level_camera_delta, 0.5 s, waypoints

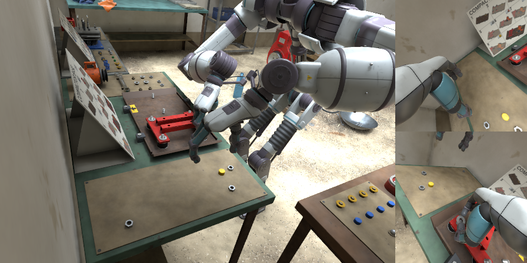R 86 546 824, 0 100 0, -58 0 -81, 11, tips 24 35 134, 26 78 136, 9 54 86. L 100 433 538, 0 100 0, 93 0 36, 97, tips 22 0 153, 33 -117 155, 9 -116 155. Base. Camera 608, 7 57 82, 99 -12 0

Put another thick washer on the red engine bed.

R500510500500500500497t500502499i500497499m500500500 L500500500t500500500i500500500m500500500
